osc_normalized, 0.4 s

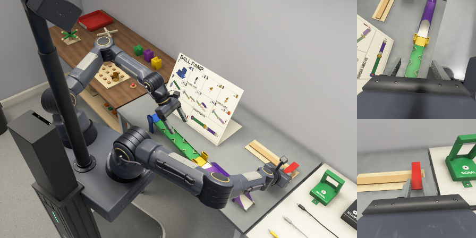R 499 -651 847, 81 -19 -55, -23 -97 1, 27. L 360 -180 967, -1 -58 -82, -100 1 0, 82. Base. Camera -453 -795 2015, 57 43 -70, 60 -80 -1

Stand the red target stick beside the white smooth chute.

[-0.416, -0.098, 0.324, -0.282, 0.439, 0.384, 1.00, 0.414, 0.531, -0.006, 0.052, 0.019, 0.238, 0.05, 0.000, 0.000, 0.000]
